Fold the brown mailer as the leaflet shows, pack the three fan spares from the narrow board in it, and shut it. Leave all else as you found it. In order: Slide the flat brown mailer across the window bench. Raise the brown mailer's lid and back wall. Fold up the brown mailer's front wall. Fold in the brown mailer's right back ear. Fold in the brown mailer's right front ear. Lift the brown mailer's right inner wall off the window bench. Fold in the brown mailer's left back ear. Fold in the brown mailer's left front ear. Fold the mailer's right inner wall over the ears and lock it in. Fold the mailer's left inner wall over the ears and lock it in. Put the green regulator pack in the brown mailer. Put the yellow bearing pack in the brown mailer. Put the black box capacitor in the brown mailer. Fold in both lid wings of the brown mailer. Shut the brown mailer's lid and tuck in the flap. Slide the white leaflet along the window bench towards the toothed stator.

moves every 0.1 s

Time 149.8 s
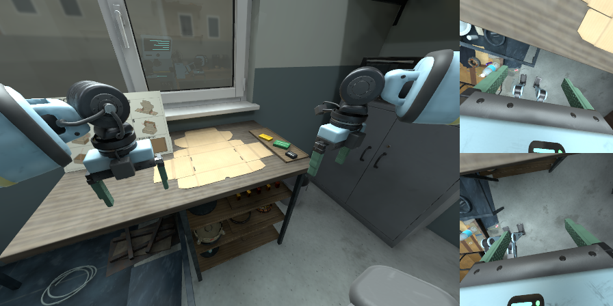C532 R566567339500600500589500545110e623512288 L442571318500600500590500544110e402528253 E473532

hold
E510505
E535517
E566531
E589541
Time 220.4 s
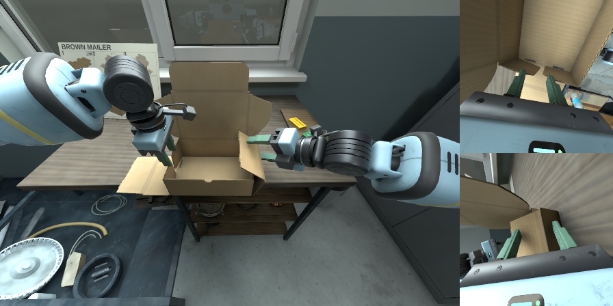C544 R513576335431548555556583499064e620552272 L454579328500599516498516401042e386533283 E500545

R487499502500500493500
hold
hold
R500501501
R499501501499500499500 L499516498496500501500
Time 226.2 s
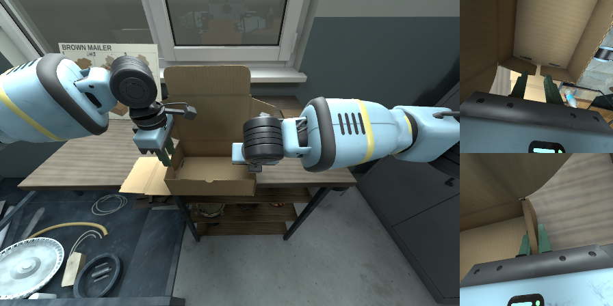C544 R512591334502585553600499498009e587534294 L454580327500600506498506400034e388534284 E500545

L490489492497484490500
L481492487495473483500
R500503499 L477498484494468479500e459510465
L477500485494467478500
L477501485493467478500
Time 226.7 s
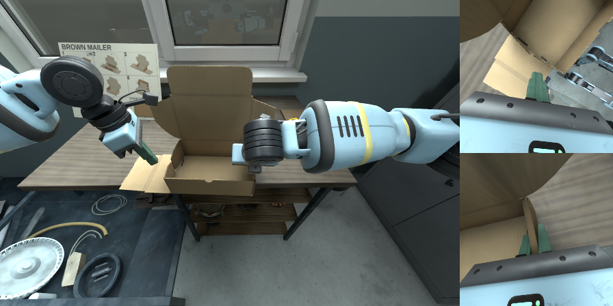C545 R512592334502585553600500497009e587534294 L445576320528596504543491410000e371538270 E500545

L476504485493467479500
L476508485494468479500
L476512484494468479500
L474517482494467478500
L473522480494467478500
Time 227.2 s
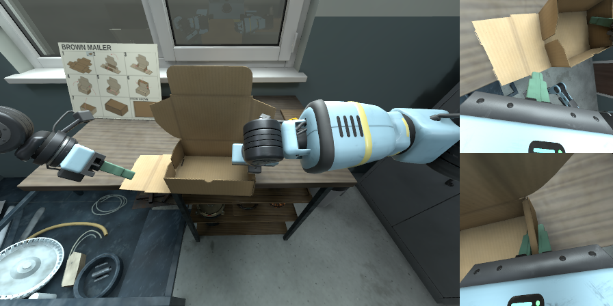C545 R512592334502585553600500497009e587534294 L432582311557580520577457453000e354543239 E500545

L473525480494468479500
L474529481494469480500
L479540487495476484500e498494464
Re500498500 L486547497497484490500e500503491
L495539519499492495500
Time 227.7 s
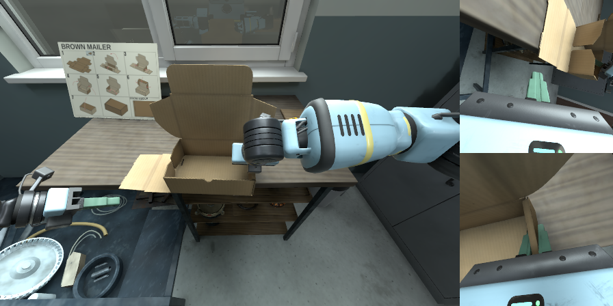C545 R512591334502585553600500497009e587533294 L420600303564564543572430497000e350540215 E500545

L502520535
L508488527
L509459511500500500510
L511455507501499496500
L515464514502499490521
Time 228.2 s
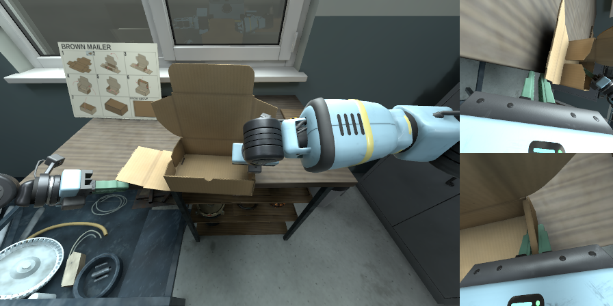C544 R512592335502585553600500495009e587533294 L423593314565561545569428499010e351542223 E500545

R499502500500498500500 L520475521502499486500
L524482524501498485516
L528488526501498486500e505506528
R495502498 L531491526501498488512e507506531
L529490526501498492500
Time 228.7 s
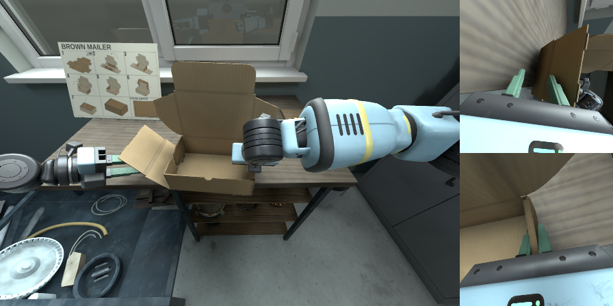C545 R512592334502585553600500495009e587533294 L436583326576543549549413498051e353545235 E500545

L527490523501498496505
L525489519501499501500
L525490513501499505504
L524492506500500507500
L524494501500500507505
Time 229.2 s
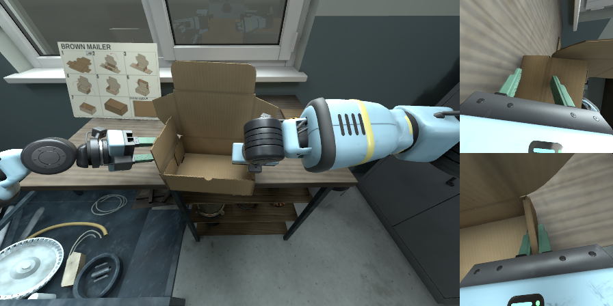C545 R512592334501585553600501496009e587533294 L450578334574544550552415498060e358544249 E500545

L523495500500500509500
L523495499500500511500
L519499499500500516500e514484523
L511502500500500521493e515482523
L504506500500500522500e515485521
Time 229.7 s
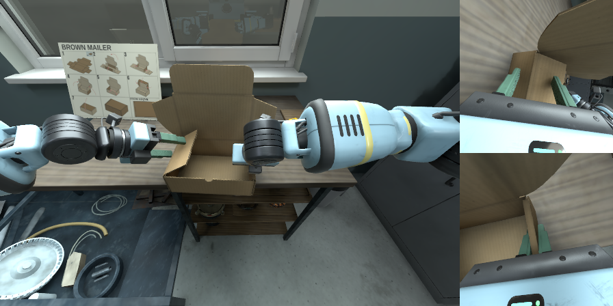C545 R512592335502585553600500496009e587533294 L459576335561561551572430498062e364536260 E500545

L502510500500500522494e515488520
L501512500500499522500e517489521
L502514500500499522497e519487522
L502516500500500524500e526486526
L501517500500500527488e530484528
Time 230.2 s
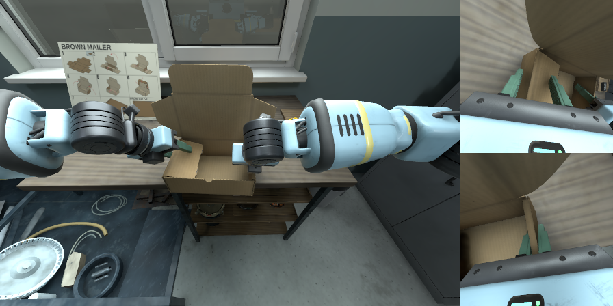C545 R512592334502585553600500497009e587533294 L460582335531580552594465497054e374529272 E500545

L499519500500500528500
L497521500500500526500
L496521500500500517500
L496517500500500507496
L491509500
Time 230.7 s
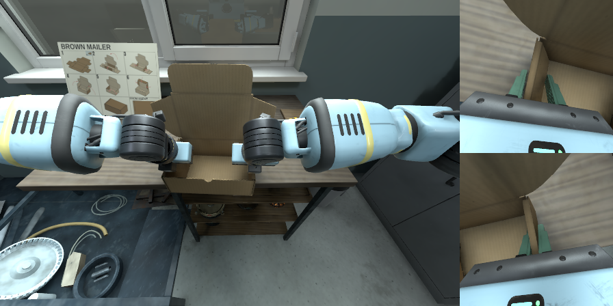C545 R512592334502585553600500497009e587533294 L459591334501585553600500497038e387526282 E500545

L487502500499500500462
L490499500
hold
L496501501
hold
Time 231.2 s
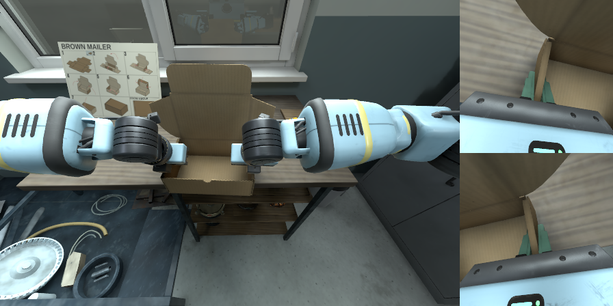C545 R511592334501585553600500497009e586533294 L456591334502585552600500496009e384527280 E500545

hold
L499500501
hold
hold
L499501501
L499502501
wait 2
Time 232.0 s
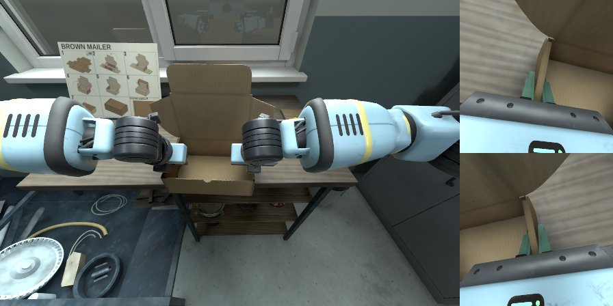C545 R512592334502585553600500497009e586533294 L456591334502585552600500496009e384527280 E500545

L497502501500499501510
L496504501500499502505e502497501
L496508501500499503500
L498512501500500503500
L497516500
